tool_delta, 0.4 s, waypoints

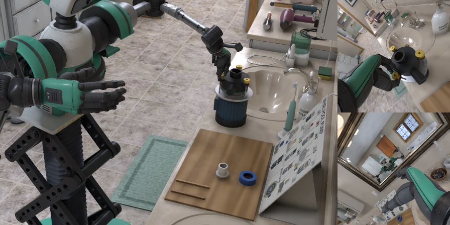R -127 492 963, 74 4 67, 67 -6 -74, 96, tips 15 -12 123, 21 106 124, 4 106 125, -13 107 122, -28 104 102. L 241 849 1734, -1 100 1, -48 1 -88, 21, tips 15 -28 124, 24 -64 125, 6 -64 125, -10 -41 66, -22 -39 60. Base. Camera 1077, 2 51 86, 100 -4 0

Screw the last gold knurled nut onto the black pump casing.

R499500500 L498501500499500596483t501485496i499507498m500507497r500500497l501499498 B500500500
